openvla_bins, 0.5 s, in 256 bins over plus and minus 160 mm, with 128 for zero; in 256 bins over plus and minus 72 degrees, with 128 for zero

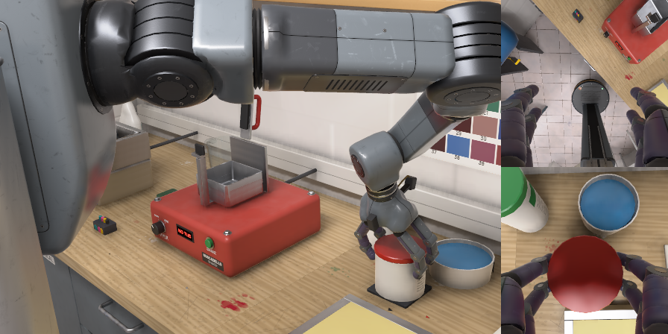R 314 187 1292, 31 77 56, 67 24 -70, 95, tips 23 -58 176, 22 57 176, -22 57 176, -22 -55 176. L -399 -161 1195, 6 93 37, 100 -4 -7, 151, tips 22 88 176, 22 -88 176, -22 -88 176, -22 88 176. Camera 759, -6 -93 -37

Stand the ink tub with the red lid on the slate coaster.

128 125 127 128 128 128 206 128 117 128 128 139 128 128 139 128 128 116 128 128 128 128 128 128 128 255 128 128 128 128 128 128 128 128 128 128 128 128
